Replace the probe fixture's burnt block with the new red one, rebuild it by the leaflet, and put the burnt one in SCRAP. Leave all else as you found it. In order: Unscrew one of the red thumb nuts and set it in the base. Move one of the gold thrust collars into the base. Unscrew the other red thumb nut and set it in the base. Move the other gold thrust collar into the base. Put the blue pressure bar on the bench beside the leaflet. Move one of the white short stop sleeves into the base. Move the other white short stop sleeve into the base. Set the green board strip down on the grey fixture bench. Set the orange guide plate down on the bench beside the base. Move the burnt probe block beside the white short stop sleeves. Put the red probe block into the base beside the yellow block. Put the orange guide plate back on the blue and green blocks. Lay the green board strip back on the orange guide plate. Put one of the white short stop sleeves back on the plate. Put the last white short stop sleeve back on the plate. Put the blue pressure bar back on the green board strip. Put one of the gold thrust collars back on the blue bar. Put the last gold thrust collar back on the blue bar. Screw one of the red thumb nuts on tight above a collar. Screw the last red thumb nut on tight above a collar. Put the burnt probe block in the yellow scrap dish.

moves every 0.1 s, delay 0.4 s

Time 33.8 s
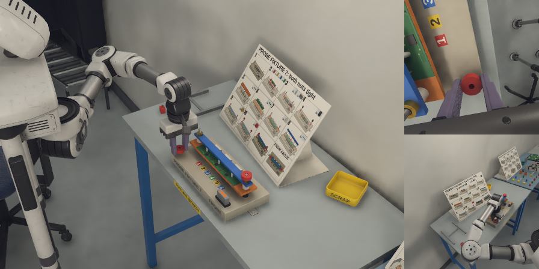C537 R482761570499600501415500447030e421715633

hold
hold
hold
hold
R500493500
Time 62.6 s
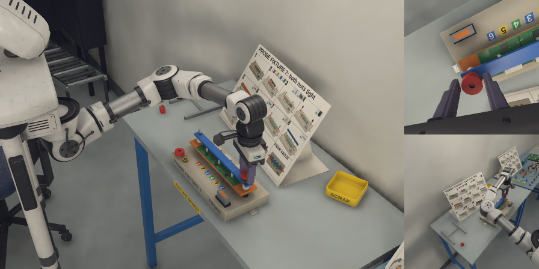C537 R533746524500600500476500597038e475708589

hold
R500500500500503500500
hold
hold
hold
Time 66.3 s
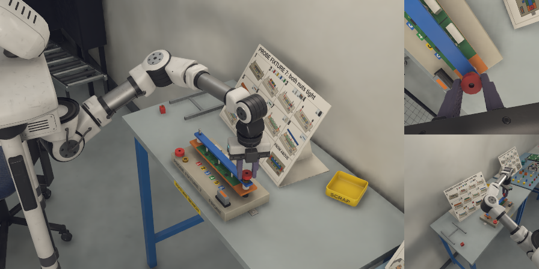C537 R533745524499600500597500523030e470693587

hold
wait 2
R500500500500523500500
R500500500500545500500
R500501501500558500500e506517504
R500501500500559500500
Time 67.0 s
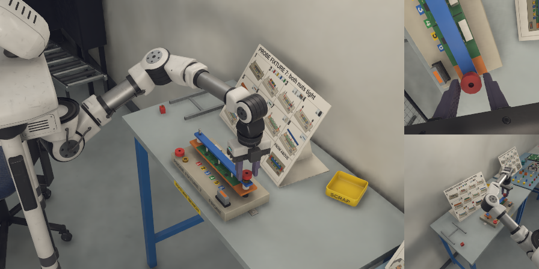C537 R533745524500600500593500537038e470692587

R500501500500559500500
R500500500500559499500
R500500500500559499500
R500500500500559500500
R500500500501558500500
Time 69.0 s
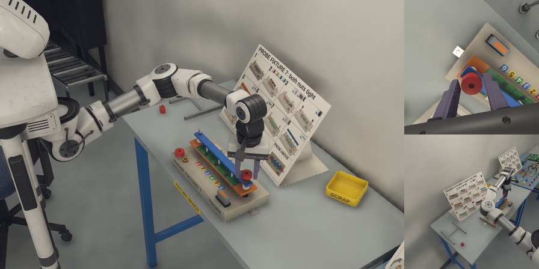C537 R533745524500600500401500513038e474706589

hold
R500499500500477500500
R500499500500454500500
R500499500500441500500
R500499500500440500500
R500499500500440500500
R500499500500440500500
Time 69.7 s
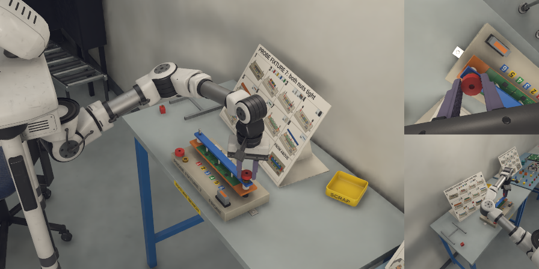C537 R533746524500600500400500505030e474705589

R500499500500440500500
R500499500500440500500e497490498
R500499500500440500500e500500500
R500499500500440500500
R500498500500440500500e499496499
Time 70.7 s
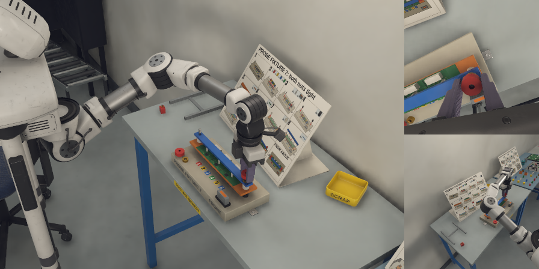C537 R533746524500600501543501410030e471696588

R500499500500463500500
hold
R500500499500497500500
hold
hold
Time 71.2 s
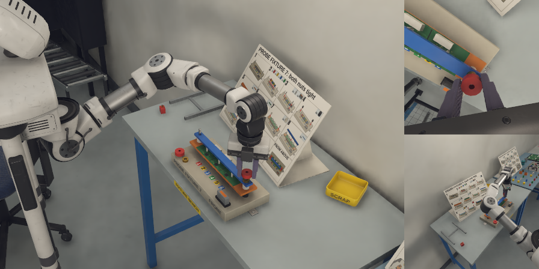C537 R533745524500600501599501490030e471696588

hold
R500494499
R500488500499502500500
R497486501499513500500
R492490503500526500500
R485497505500542500500
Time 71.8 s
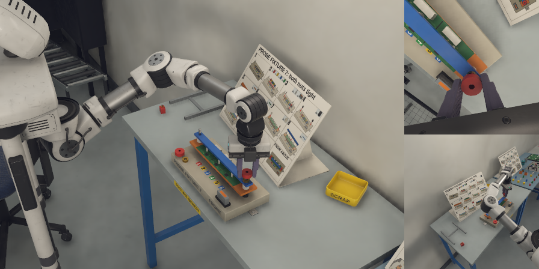C537 R533745524500600501600500504030e471695587

R479503507500554500500
R474510509500561500500
R472514510500563500500
R471516510500563501500e494526524
R471517510500563501500
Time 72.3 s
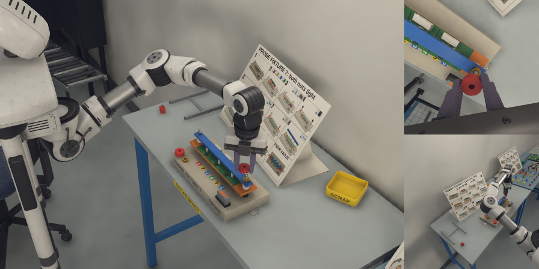C537 R530740525500600501596500472030e470695589

R472518510500563500500
R474520509500563500500e487510520
R478520507500563500500e489510516
R484520505500561501500
R491517503500551501500
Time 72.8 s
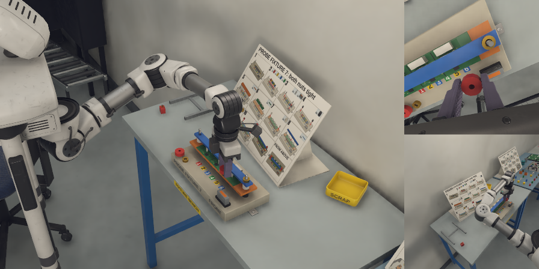C537 R516746529500600500521500402030e466706601

R496512502500538500500e497500503
R498506501500521500500e495489502
hold
hold
hold
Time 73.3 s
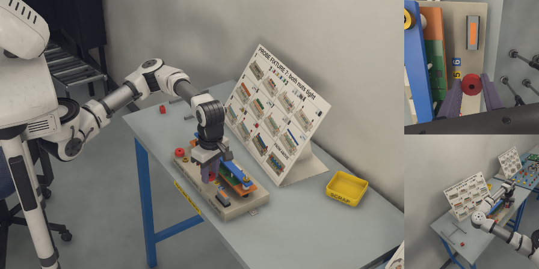C537 R507756533500600500427500432030e462714609

R500507500
R500514500
R501516500
R500512500500500499513
hold
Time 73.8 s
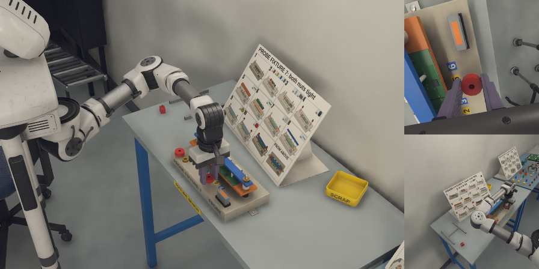C537 R506758533499600500415500447030e461711609

R500502500500500500500
hold
hold
hold
R500493500
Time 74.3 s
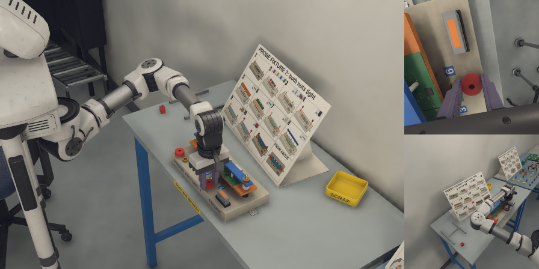C537 R506763533500600501415501447034e461713610

R501483499500500500489
R506468497
R513459495
R527460491
R539468487
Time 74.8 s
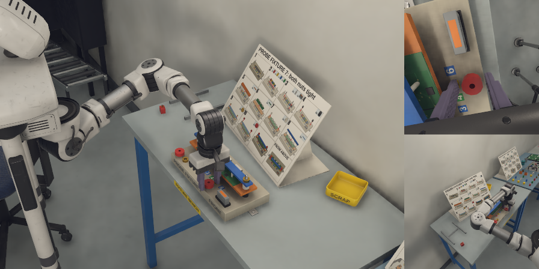C537 R506762533500600500415500447043e461713610

R547478484
R548486483
R539494487
R528500491
R515502496
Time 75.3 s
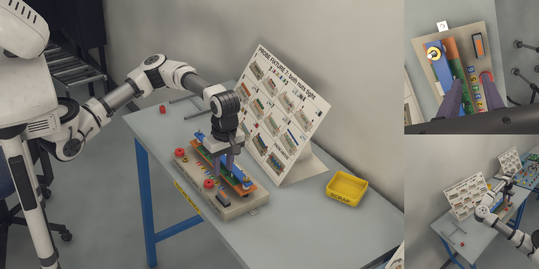C537 R519744529499600500415499447032e466705601

R506501498
hold
hold
R500508500
R499515500500500499500
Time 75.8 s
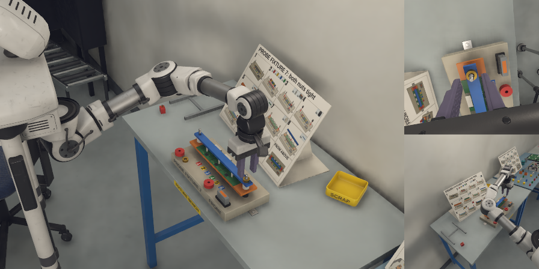C537 R533742524499600500415499447032e474704588

R499518501
R499514501
R500508500
hold
hold
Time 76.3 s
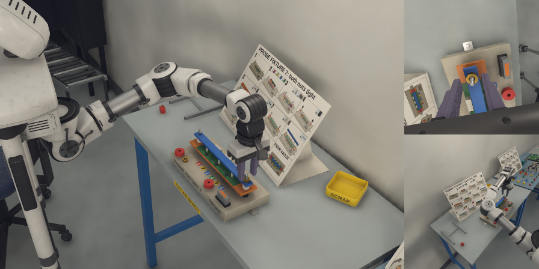C537 R533746524500600501415500447032e474705589

R500499500500501500468
hold
R500500500500500500500
hold
hold
hold
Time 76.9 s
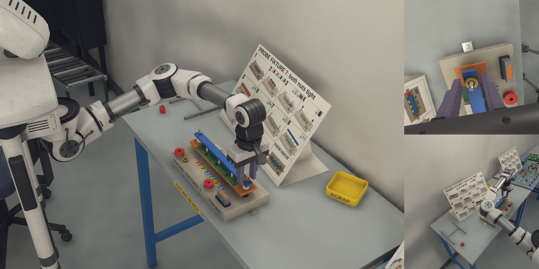C537 R533749524500600500415500447032e474707590

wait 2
R500499500
R500495500
R500485500
R499476500
R493473501
R484478502
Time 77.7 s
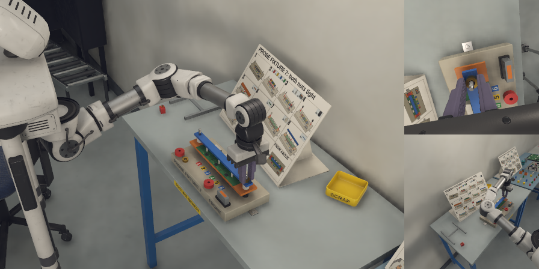C537 R533749524500600500415500447019e474707590

R471488503
R460500503
R458516504
R463528504e489515524
R474538503
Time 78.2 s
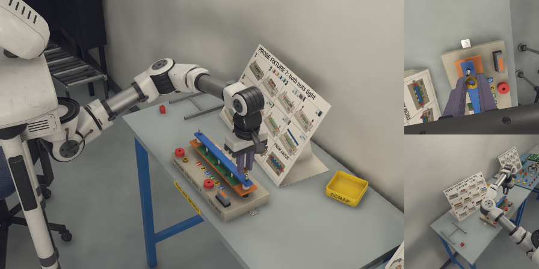C537 R530739524501600501415501447019e472702590

R484540502
R493534501500500501500
R497524500
R500513500
hold
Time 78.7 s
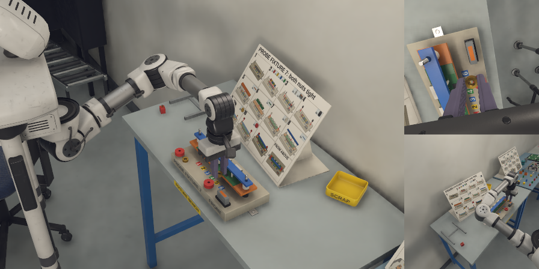C537 R513747526501600501415501447019e466705601

R500500500
hold
hold
R500507500
R500514500
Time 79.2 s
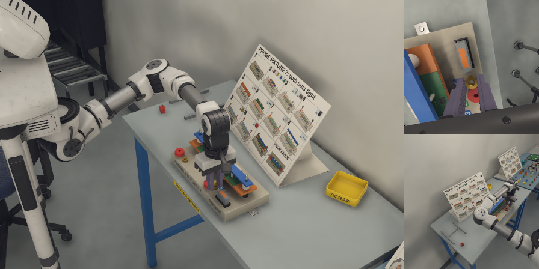C537 R511758526500600500415500447019e466710603

R500515500
R500511500500500500513
hold
hold
hold
hold
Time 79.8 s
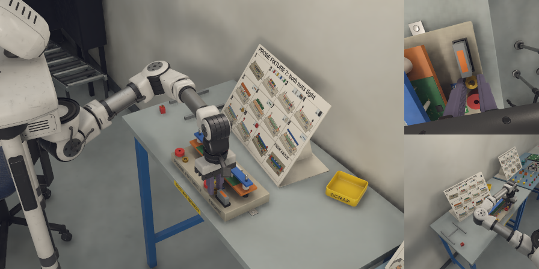C537 R511762526500600501415500447019e466712603

hold
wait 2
R500497500
R500492500500500500504
R501478504
R503466509
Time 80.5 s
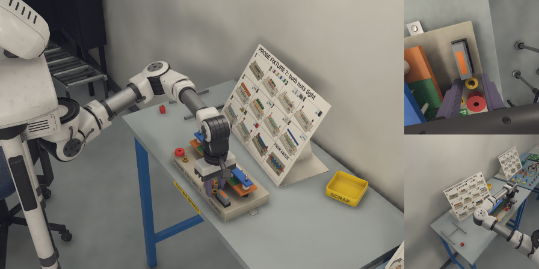C537 R511763526500600501415500447032e466713603

R506462523
R508466536
R510475546
R511483548
R509492539
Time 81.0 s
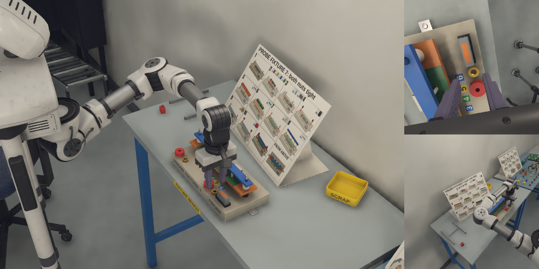C537 R511753528500600500415500447036e465709604

R506498528e488497510
R503501514e493496505
hold
hold
hold
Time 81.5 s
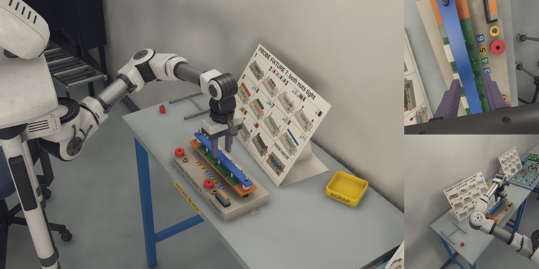C537 R515744549500600500415500447036e456706612

R500510499
R500518499
R500521500
R500516500
R499509500
hold
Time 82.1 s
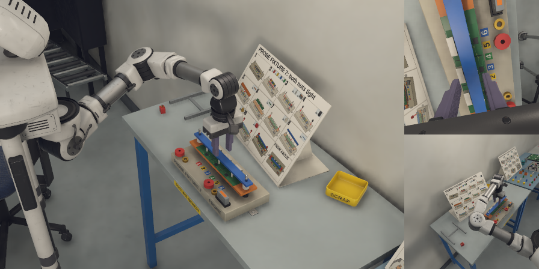C537 R516746551500600501415500447036e454705613

R500500500
R500500500500500500464
hold
R500500500
hold
hold
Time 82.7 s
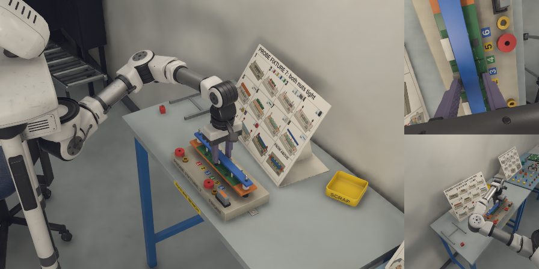C537 R516752551500600500415500447036e454709614

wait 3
R500495500
R500489500
R500479500
R500471501
R501468507
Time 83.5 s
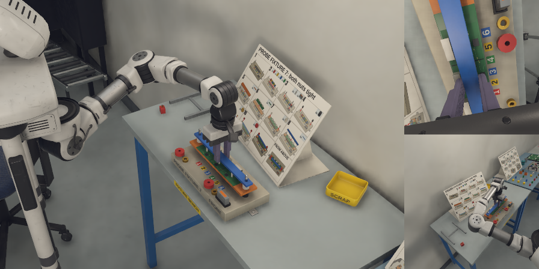C537 R516752551500600500415500447023e454709614

R502471516
R504487532
R506503545
R507518552e478507519
R507525552e477503517
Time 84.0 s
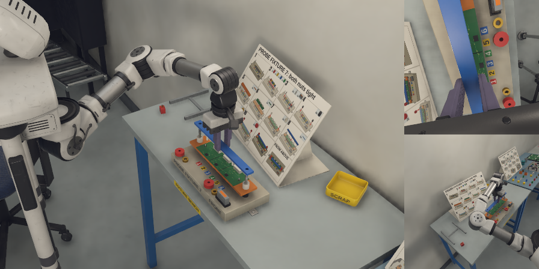C537 R516740553500600501415500447023e454704613

R506528551e478506516
R506530549
R506533546
R505534542
R503531529
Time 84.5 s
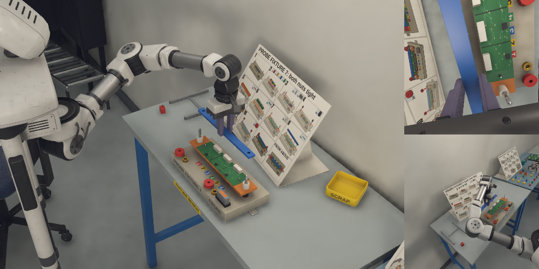C537 R519745575499600500415500447023e445704620

R502525516
R501514505
hold
hold
hold
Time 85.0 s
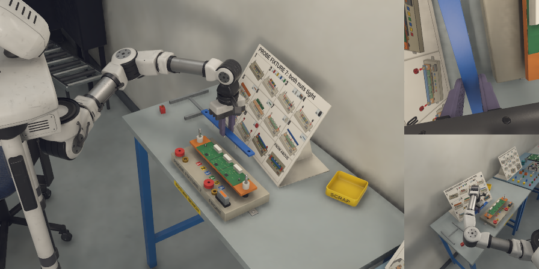C537 R521761595499600500415499447023e438713626

hold
R500507501
R500514501
R499515500
R500511499501500500512
hold
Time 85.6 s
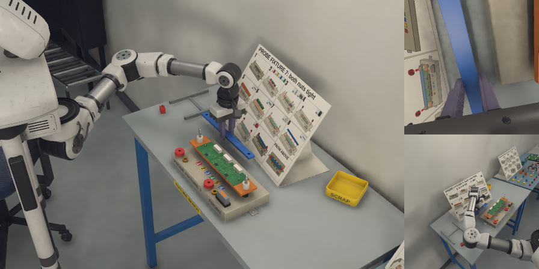C537 R521763595500600500415500447023e438715627

R500502500
hold
hold
hold
hold
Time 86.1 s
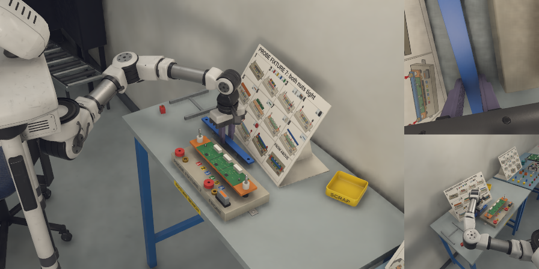C537 R521769595500600501415500447023e438717627

hold
R500495500
R499487499500500500497
R496472497
R492460494
R483453487
R475455480499500500500
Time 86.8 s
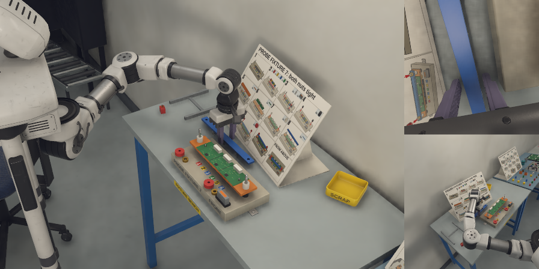C537 R521768595499600501415500447035e438717627

R467460474
R464467472
R464482473
R469498476
R480513485
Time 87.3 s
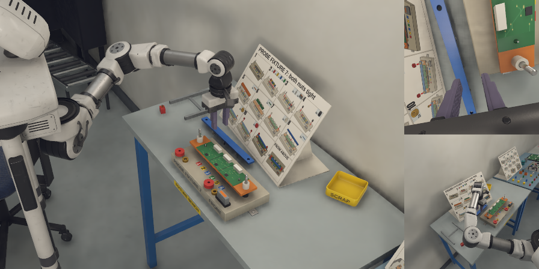C537 R513748589500600501415501447032e434707626

R490520492
R497516498
hold
hold
hold
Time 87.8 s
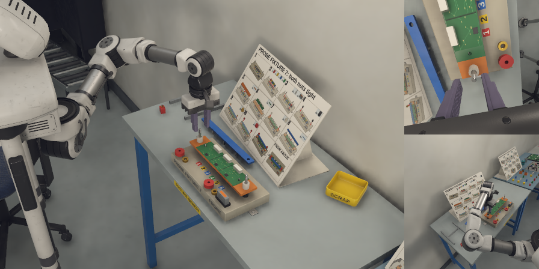C537 R499744578500600501415501447032e427702628

R500509500
R500518500
R500520500
R500515500
R500508500
hold
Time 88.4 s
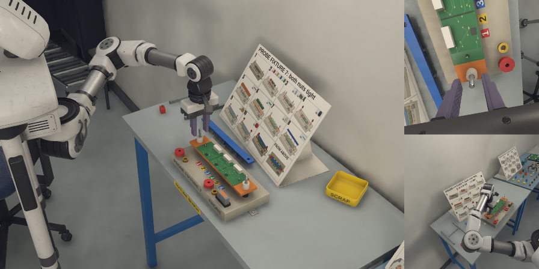C537 R499748578500600501415500447032e426705629

hold
R500500500500500500468
hold
hold
hold
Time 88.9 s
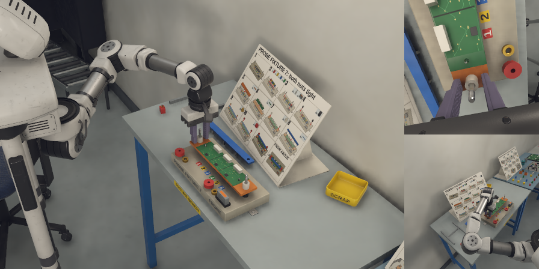C537 R499755578500600501415500447032e426708630

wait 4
R500498500
R500495500
R500485499
R500476499
R500469500
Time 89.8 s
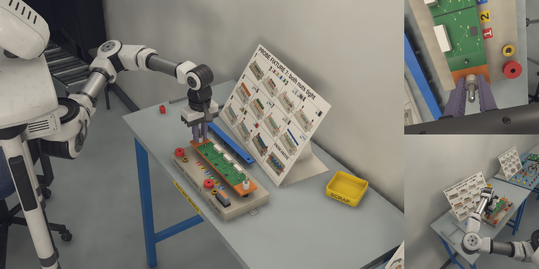C537 R499755578500600501415500447019e426708630

R499468499
R497472493
R494478484
R490489472
R487500462
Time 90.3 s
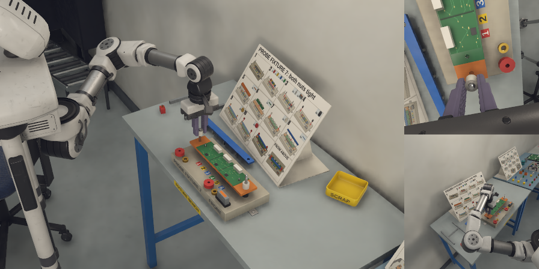C537 R499746578500600501415500447019e426704628

R486515460
R487527464
R490537475
R494540485
R498534493
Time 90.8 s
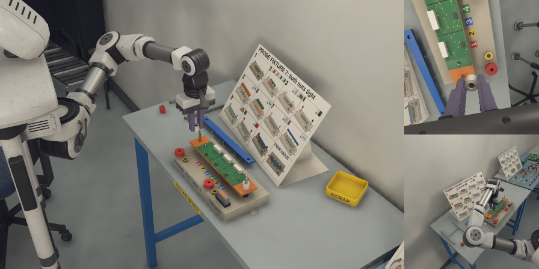C537 R495738568500600501415500447019e429698625

R499524497
R500512499
R500505500
hold
hold
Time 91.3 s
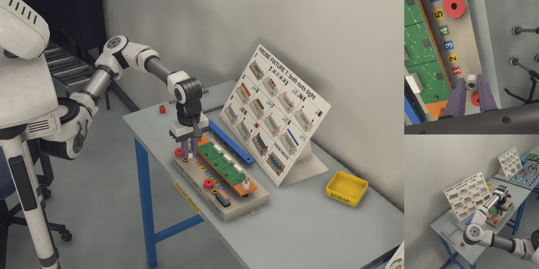C537 R491754556500600501415500447019e434702625

hold
R500507501
R500514501
R500515501
R500511500500500500513
hold
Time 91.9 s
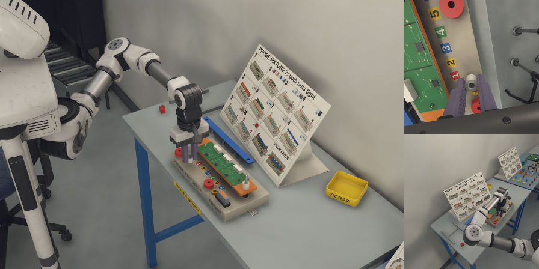C537 R491757556500600501415500447019e434703625

hold
hold
hold
hold
hold
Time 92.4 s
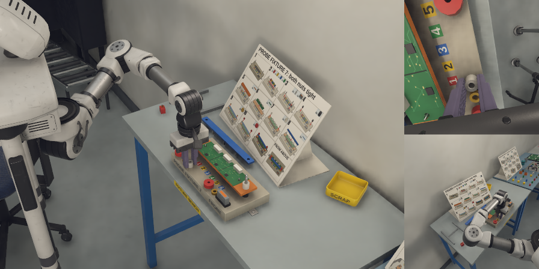C537 R491763556500600501415500447019e435705626

hold
R500493500
R501485499
R509476493
R518474485
R530477476
R537484470
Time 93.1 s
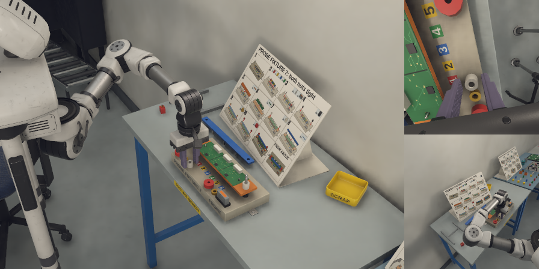C537 R491761556500600501415500447032e434705626

R542490467
R543492466
R543493466
R542493466
R542494466
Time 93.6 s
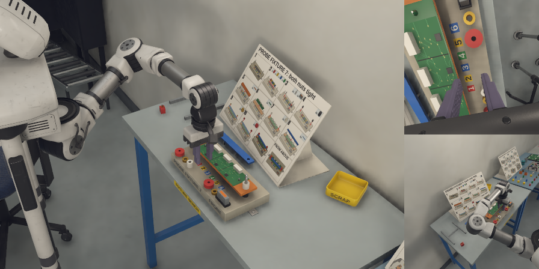C537 R504751546499600501415500447032e445699617

R540495468
R531498475
R521502484
R511503493
hold
